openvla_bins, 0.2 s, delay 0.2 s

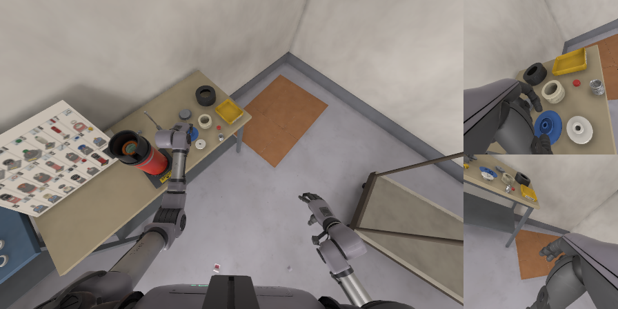R 341 253 708, 0 34 94, -13 -93 34, 96, tips 15 -12 123, 26 105 124, 5 106 125, -16 106 122, -40 102 103. L -236 -99 848, 0 31 95, -15 94 -31, 22, tips 16 -21 109, 23 -72 109, 5 -44 74, -11 -40 66, -27 -38 60. Base. Camera 924, 0 -35 -94

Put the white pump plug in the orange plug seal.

128 128 128 128 128 128 255 128 128 128 128 128 128 128 128 128 128 128 128 128 128 128 136 132 153 128 132 136 62 128 128 128 128 128 128 128 128 128 128 128 128 128 128 128 128 128 128
